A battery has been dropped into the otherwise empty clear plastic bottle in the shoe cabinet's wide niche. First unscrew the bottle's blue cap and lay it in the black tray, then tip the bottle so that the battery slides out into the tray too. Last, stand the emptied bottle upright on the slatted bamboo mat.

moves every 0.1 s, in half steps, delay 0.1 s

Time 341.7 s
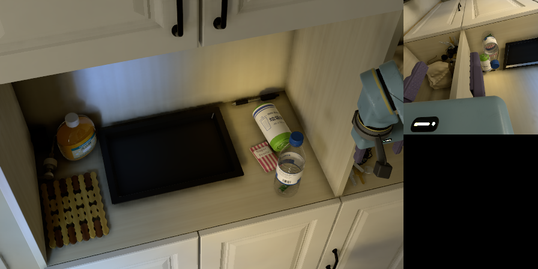C553 R579736416500600500403500475072e640711368

hold
B500502500
B500508500
B500517500
B500526500
B500533500
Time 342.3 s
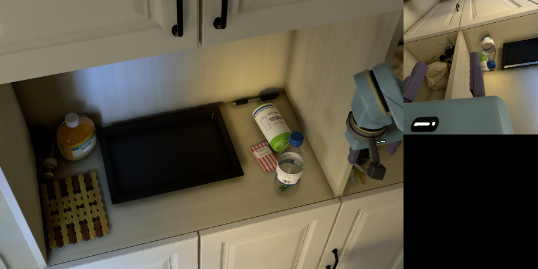C553 R574736415500600500403500475072e637711367

B500540500
B500548500
B500553500
B500558500
B500562500
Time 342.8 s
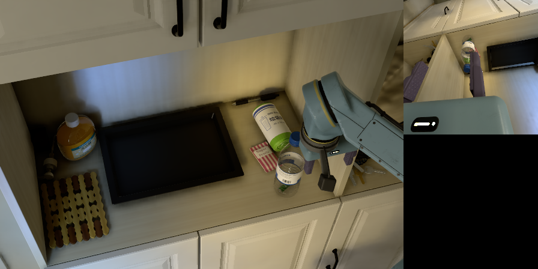C553 R550736408500600500403500475072e614711361

B500564500
B500568500
B500569500
B500568500
B500567500
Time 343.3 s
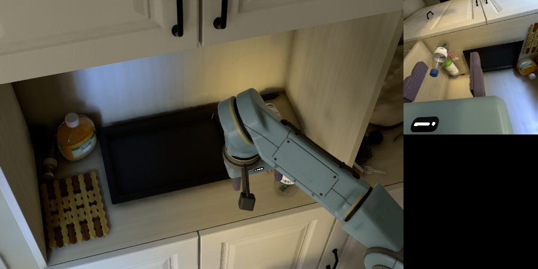C553 R515736399500600500403500475072e580711351

B500565500
B500561500
B500558500
B500552500
B500548500
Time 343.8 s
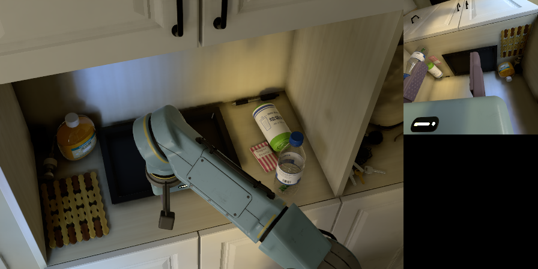C553 R483736390500600500403500475072e547711343

B500540500
B500532500
B500525500
B500517500
B500509500
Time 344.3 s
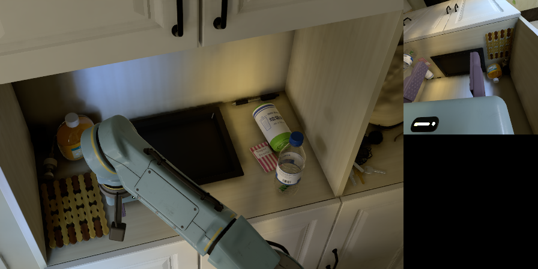C553 R465736385500600500403501475072e527711337

hold
hold
hold
hold
R501500502500502500500
R512502509500514500500
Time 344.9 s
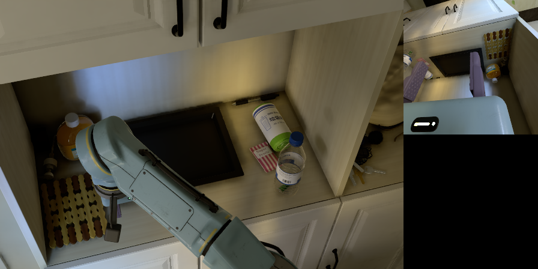C553 R464736385500600500403500475072e525711337

R527506519498532501493
R551510538498558501500
R570514555500580500488
R583516563500592500500
R587516566499596498494
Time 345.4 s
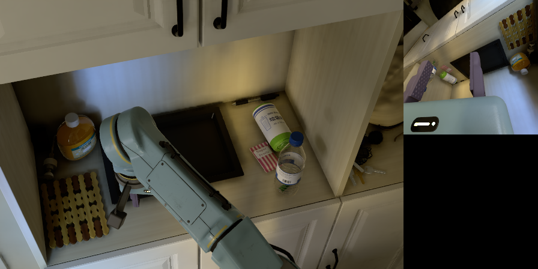C553 R474738393500600500401500516060e528711335

R590516567499598498500
R590516567500598500494
R591516564500598500500
R592516566499598498495
R594518566499600498500
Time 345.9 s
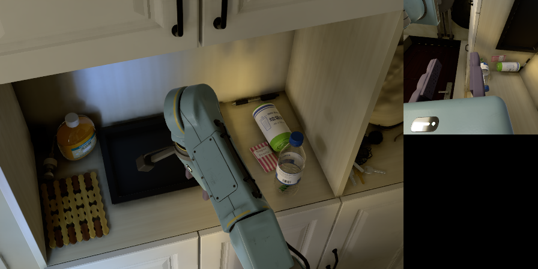C553 R499743410499600500453500588048e529711336

R596516566500600500494
R594516562500598500500
R592516563502598499494
R595518564501600497500
R594516562500600500495
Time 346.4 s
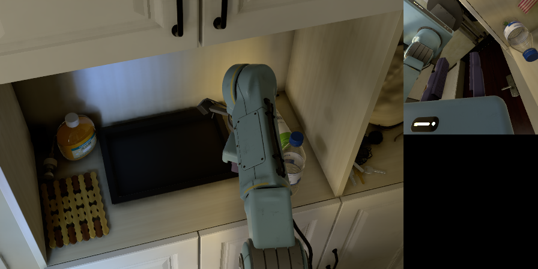C553 R525747427500600500543500590032e529712347

R592516563500602500500
R591516561500600500495
R583516559500594500500
R579516555500590500500
R558512543500568500500
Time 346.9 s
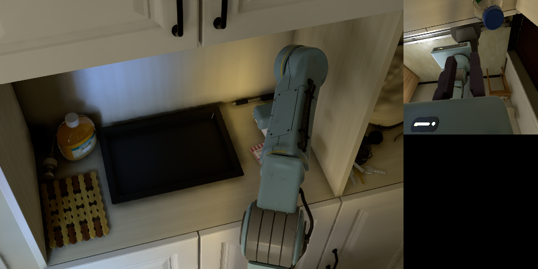C553 R550752443500600500598500519022e530716365

R535506526502542499500
R514502513502520499500
R505502504500506500497
hold
hold
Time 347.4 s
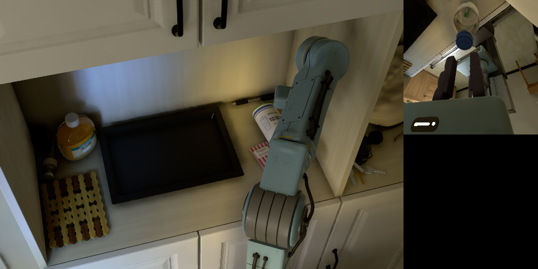C553 R559754450500600500598500482021e532719374

hold
hold
R497516499
R495534498
R495542498
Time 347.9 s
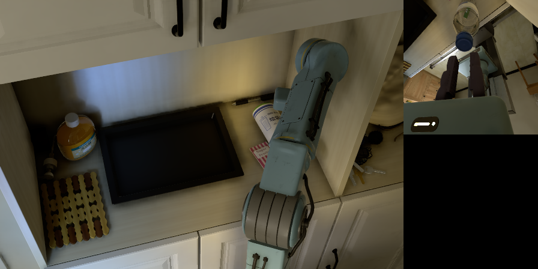C553 R559756450500600500598500483019e532719374

R498538501
R500530500
R500524500
R500512500
hold
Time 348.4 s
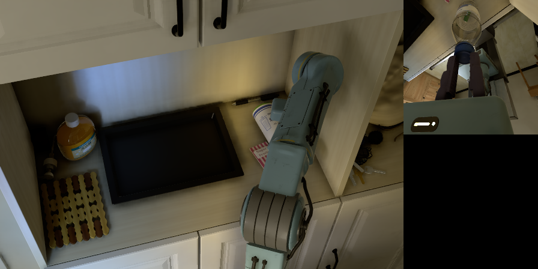C553 R558763449500600500598500483019e531718372

hold
hold
hold
hold
hold
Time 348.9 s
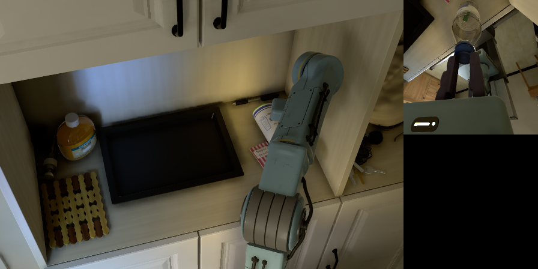C553 R558763449500600500598500483019e531718372

hold
R499522503
R500532504
R501540506497498499500
R500544509497494499500
R500548509497486499500
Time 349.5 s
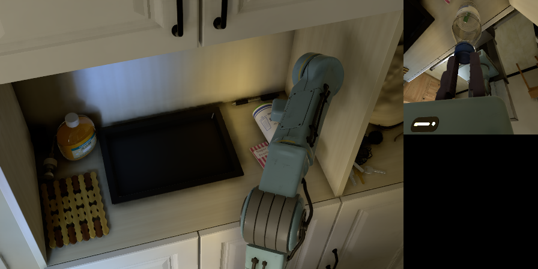C553 R558763449500600502599500483019e531718372

R500550509496478500500
R500550512495464498500
R500548512496452497500
R500544512496444497500
R499538510496442497500
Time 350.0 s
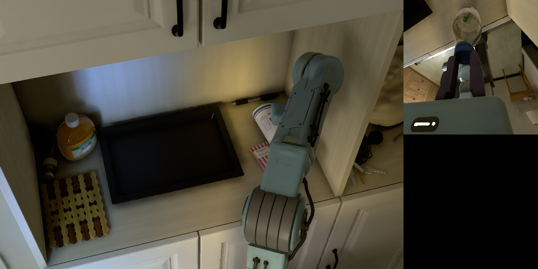C553 R558763450500600502600500507019e532718373

R498522508496452497500
R497508504497464499500
R498498501497482499500
R502494499499496498521
R510494501500520500500
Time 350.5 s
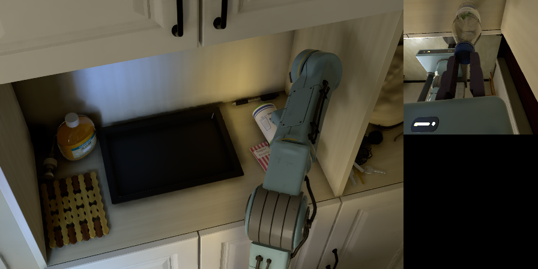C553 R558763451500600500591500541019e533719373

R518496499500542500523
R516500496500560500500
R506502490500568500500
R500510488500560500500
R498520492500540500491
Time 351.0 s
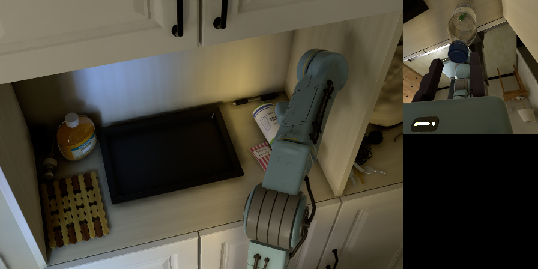C553 R561762450500600500600500502045e532719373

R495518498500520500500
R492510502500506500460
R494504501500500500464
hold
hold
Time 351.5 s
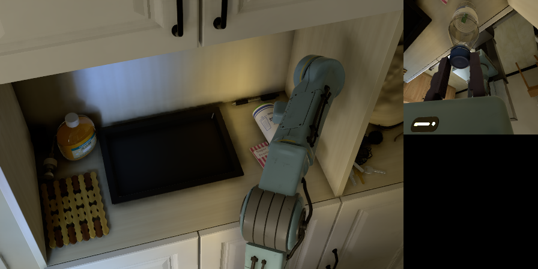C553 R560765449500600500598500483031e531718372

R500504500
R501512502500494500500
R500518504500486500500
R500522509498464501500
R501524513497442499500
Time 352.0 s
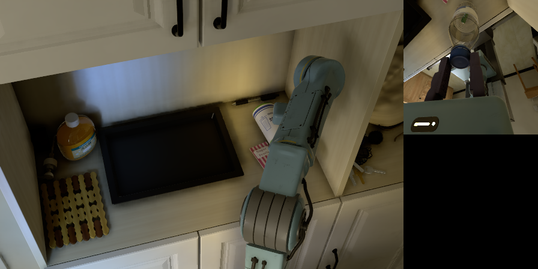C553 R560765449500600501599500487031e531718372

R499526514499418498500
R495524516500402500500
R493524516499392498500
R491524517499390498500
R489524513501392497500
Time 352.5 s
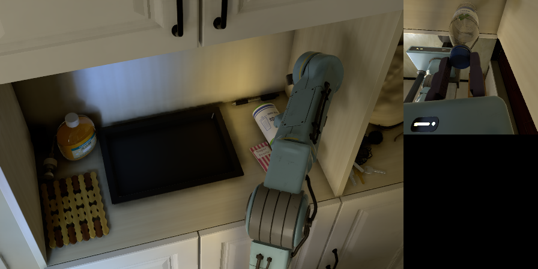C553 R559765452500600500580500559031e533719374

R488524511502392499500
R486524508502390499500
R487524505502392499500
R486524503502392499500
R487524501502392499500
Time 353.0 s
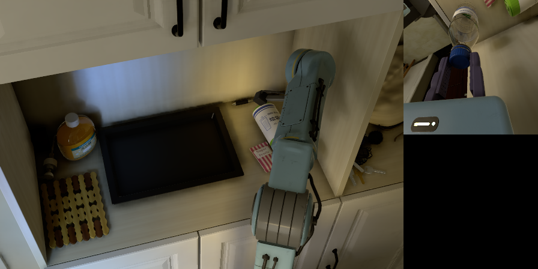C553 R555765453500600500493500600031e535719374

R487524498502392499500
R490524494501390502500
R492524493501392502500
R493524492501394502500
R495524491501394502500
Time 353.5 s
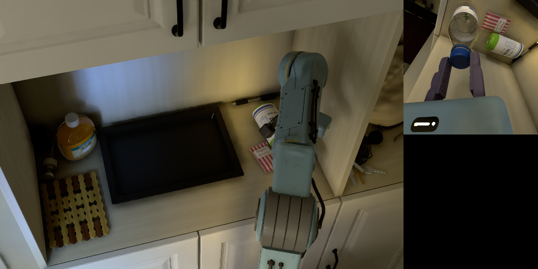C553 R552765452501600500413501549031e537718371

R499524489499394503500
R501524490499398503500
R504524491497398504500
R507524492497400504500
R508522493498400501500
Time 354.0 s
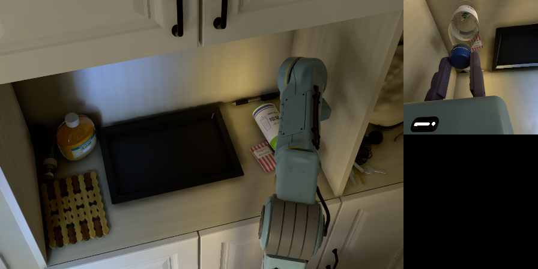C553 R552765448501600501410502457031e538717367

R510518492498400501500e517500493
R510516494497408502500
R511512496497424502500
R506506499498448501500
R502496499498476501500
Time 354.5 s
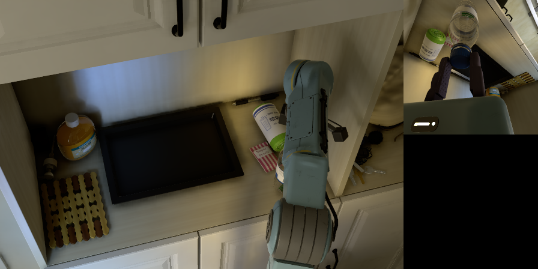C553 R555765446500600501472501404031e541717365

R501484497
R501474497
R500476500
hold
R500498500
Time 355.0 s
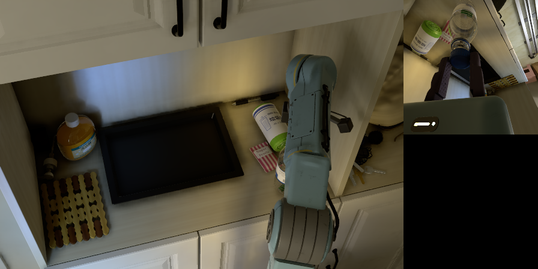C553 R555760446500600500482500402031e541717365

hold
hold
R483498507500506500500
R460492515500518500500
R428488527500534500500
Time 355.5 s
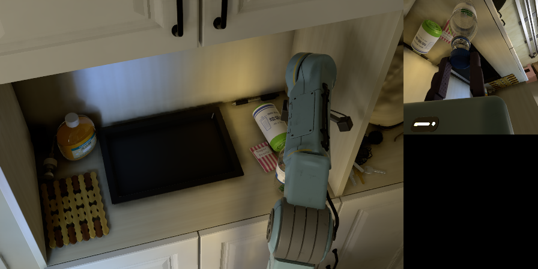C553 R554760446500600500480500402031e541717365

R402486534500548500500
R385494541500558500500
R383506545498566501500
R392524544498570501500
R402540541500572500500
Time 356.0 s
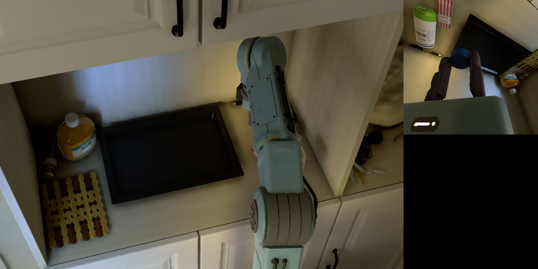C553 R528758456500600500439500421031e534720375

R418564539500572500500e455518539
R433588535500576500500e444518531
R450608530500574500500e450518526
R467616523500570500500e464520525
R478618522500568500500e474520528
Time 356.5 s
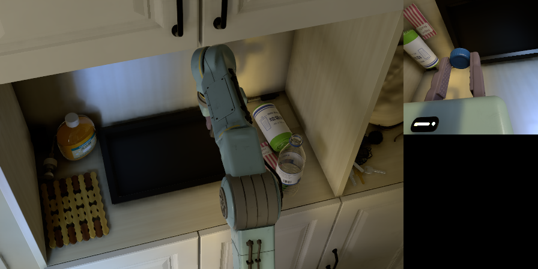C553 R507778466500600500402500478031e522725386

R479618521500562500500
R485608515500552500500
R493592508500538500500
R497570504500524500500
R499552503500512500500
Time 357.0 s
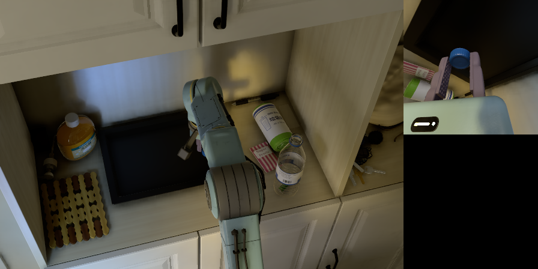C553 R502807471500600500404500529031e516731394

R501530502500506500500
R500518500500502500511
R500510500
hold
hold
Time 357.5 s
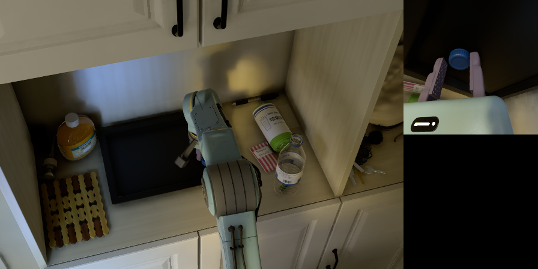C553 R502816471500600499406500535042e514734397

hold
hold
R499488498503502501500
R500472496503504501508
R510448481509514504500
R523430467517528509514
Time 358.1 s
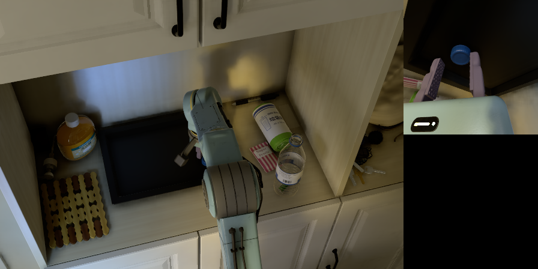C553 R502812471500600501407499537047e515732395

R538424445523540517500
R550434433525550525508
R556446428523552533500
R564452425521554541506
R566460429517552548500
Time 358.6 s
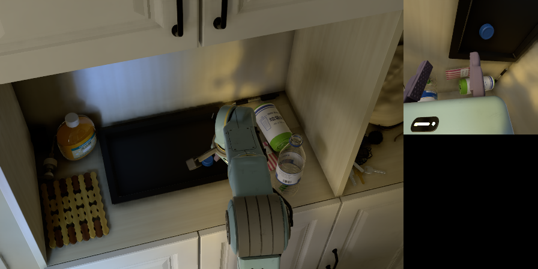C553 R514794454483595526433470568066e524717368

R570464433513552552500
R575472438509550557500
R578480447506548561503
R584486453504546564500
R585492459502542565500
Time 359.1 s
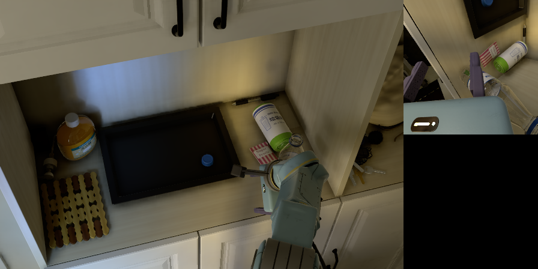C553 R534787437457575550496443582072e532711343

R587498472500544569500
R589502487499544572500
R584506503499542572500
R584508519499542576500
R577510535498538574500
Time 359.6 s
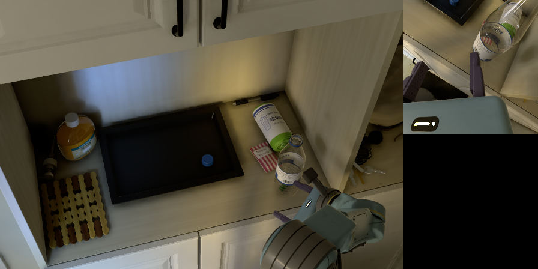C553 R558787432444540572562463569072e539713351

R567510545500534569500
R546510541499526551500
R525506529500514532500
R509502516502506515500
R501502506500502504500
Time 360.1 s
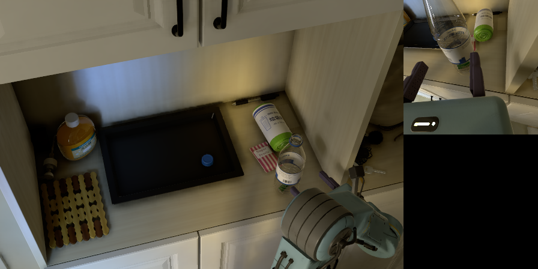C553 R571789441450514585586499551072e550719370

hold
hold
R491510512
R481518524
R471524539
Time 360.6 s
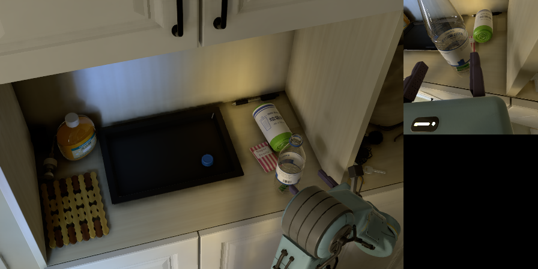C553 R570790443450514585586500551072e550720371

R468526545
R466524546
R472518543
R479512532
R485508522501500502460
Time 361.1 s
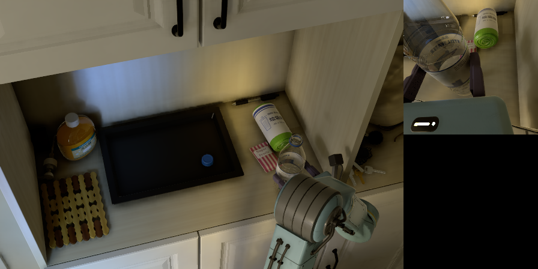C553 R562796455450514585586500551072e548724380

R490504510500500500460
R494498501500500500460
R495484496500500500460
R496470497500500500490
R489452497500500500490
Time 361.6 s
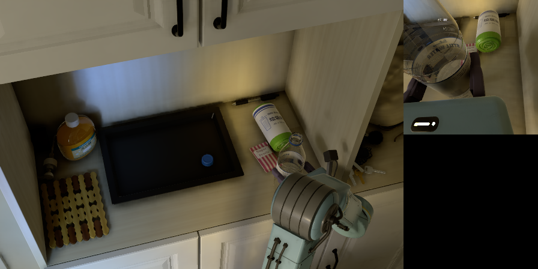C553 R560795456450514585586500551062e546724381

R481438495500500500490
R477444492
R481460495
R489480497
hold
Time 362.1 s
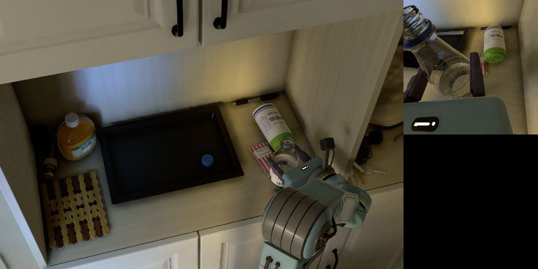C553 R555782455450514586586500550063e541718369

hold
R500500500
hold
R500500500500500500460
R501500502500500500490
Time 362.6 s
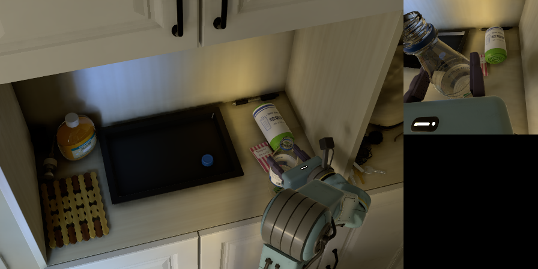C553 R555782455450514585586500551059e540717368

R501502502500500500490
R500502500500500500514
hold
hold
hold
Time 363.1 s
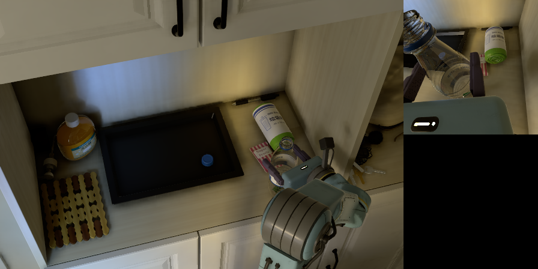C553 R555782455450514585586500550072e540717369

R500502500
R504506503
R506514503
R505526504
R501538502
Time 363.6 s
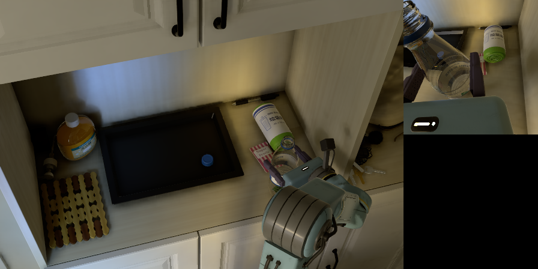C553 R556784456450514585586500550072e541718370

R500548500
R500550500
R500542500
R500530500
R499514498
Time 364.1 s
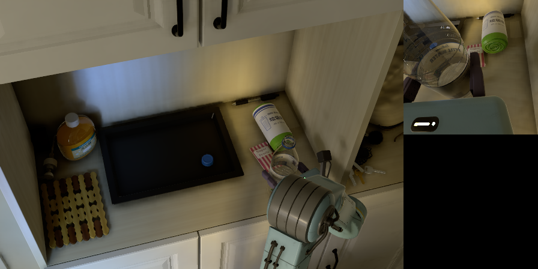C553 R556796456450514585586500551072e544722379

hold
hold
hold
R499500503500500500460
R499498503500500500460
R498488501500500500460
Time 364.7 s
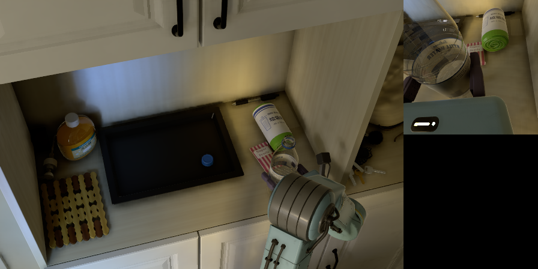C553 R556797456450514585586500551072e545723380

R497474499500500500460
R489452497500500500490
R481438495500500500490
R479442491500500500490
R480456493
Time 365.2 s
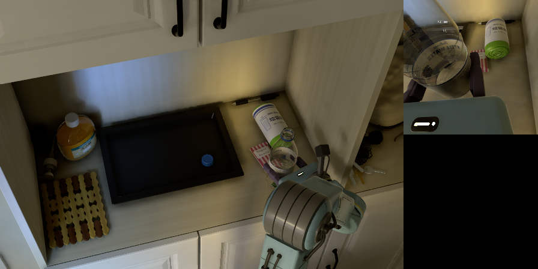C553 R553787455450514585586500551061e541719372

R487478498
hold
hold
hold
hold
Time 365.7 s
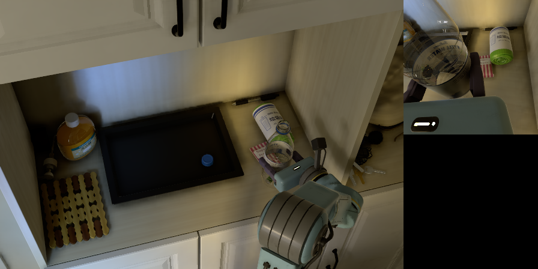C553 R551782455450514585586500551061e539717366

hold
R482498501502496499500
R456494504504492495500
R422490512508486486500
R394488520515480478500
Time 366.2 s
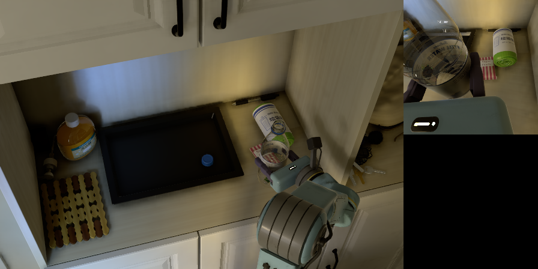C553 R546781455448514584585498553061e538716366

R379488533524476468500
R379488547531476462500
R391488559542480456500
R399490570550484449500
R414496576557488446500
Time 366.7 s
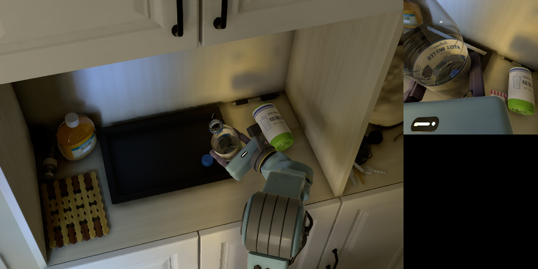C553 R516778466436512576566458563061e530717369

R427502579562492443500
R447512582565498441500
R465518581566506438500
R481524572564510439500
R489524559561512441500
